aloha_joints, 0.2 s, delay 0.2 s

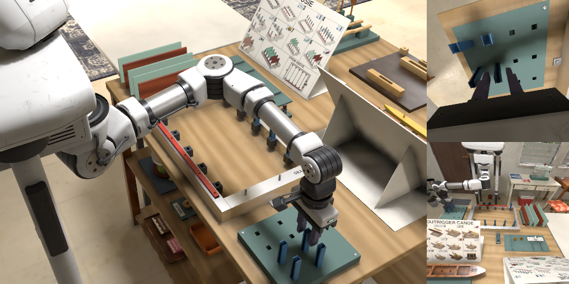R joints -13 97 93 103 84 86 91, 636 -311 90, 0 1 -100, 1 100 1, 35. Torso joints 616. Base. Camera 87 -824 992, 38 66 -65, 86 -50 0
[-0.226, 1.691, 1.625, 1.792, 1.465, 1.501, 1.589, 0.32, 0.616, 0.000, 0.000, 0.000]

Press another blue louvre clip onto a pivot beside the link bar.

[-0.231, 1.671, 1.646, 1.801, 1.491, 1.475, 1.588, 0.32, 0.616, 0.000, 0.000, 0.000]
